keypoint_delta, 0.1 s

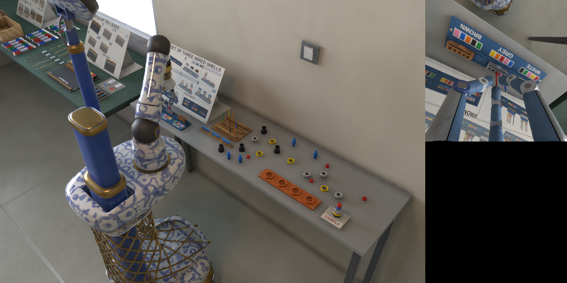R -279 1227 1739, 1 100 1, -71 0 70, 12, tips 0 -14 146, 12 7 147, -12 7 146. Base. Camera 2099, -3 66 75, 100 4 0

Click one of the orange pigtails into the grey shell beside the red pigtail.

R513466490503501496498501503t500500500i500500500m499500500
